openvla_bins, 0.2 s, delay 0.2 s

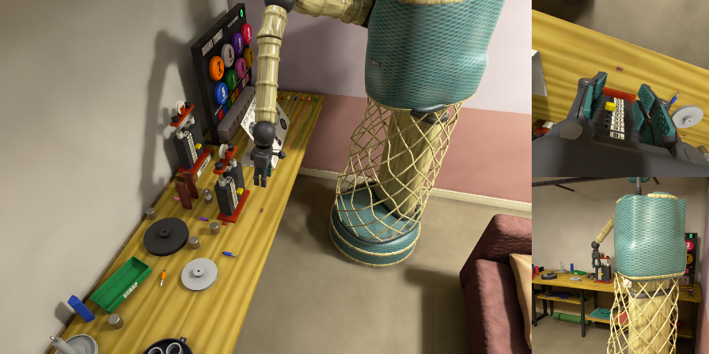R -13 2 1422, -3 71 70, -30 66 -68, 54. Base. Camera 1194, -7 -72 -69

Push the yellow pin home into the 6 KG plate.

128 128 128 128 128 128 122 128 128 128
